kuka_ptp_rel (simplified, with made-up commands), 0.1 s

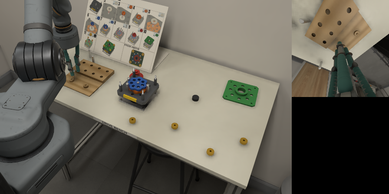R joints -19 -18 48 103 -8 33 34, 514 277 53, 0 0 -100, -11 -99 0, 24. Torso joints 844. Base. Camera -147 -461 781, 63 36 -69, 49 -87 0

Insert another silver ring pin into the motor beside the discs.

GRIP(6.7)
